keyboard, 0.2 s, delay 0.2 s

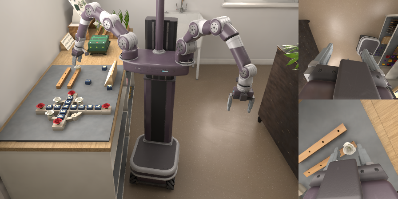R -574 833 1811, -31 94 13, 39 0 92, 56. L 482 772 1088, 0 100 0, -98 0 18, 94. Base. Camera 932, 0 55 84, 100 0 0

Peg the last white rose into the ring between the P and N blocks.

R> f13 x3
